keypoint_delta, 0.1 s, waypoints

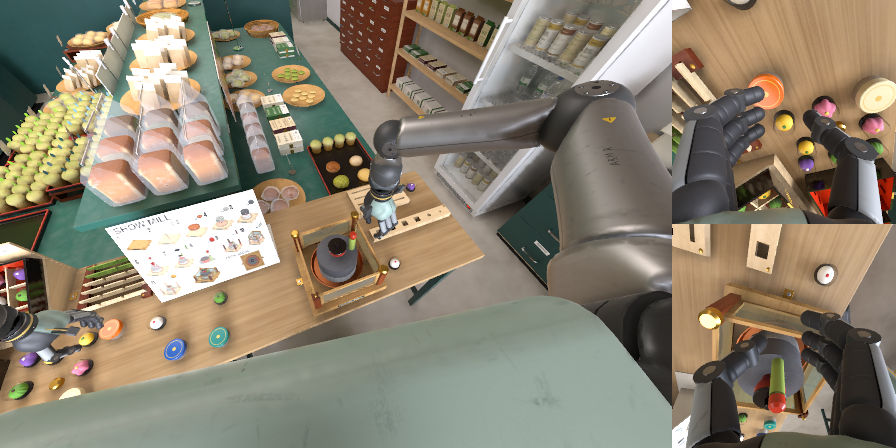R 126 601 393, 4 100 -1, 67 -3 -75, 37, tips 0 -28 145, 23 26 146, 0 27 147, -23 26 147. L -711 699 85, -3 100 1, -11 1 -99, 40, tips 0 30 145, 23 -29 147, 0 -28 147, -23 -28 146. Base. Camera 809, 0 83 55, 100 0 0

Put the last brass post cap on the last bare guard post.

R501500500497500504503500497t500500500i500499500m500500500r500500500 L466508469517502498482500506t500500500i500500500m500500500r500500500 B500500500
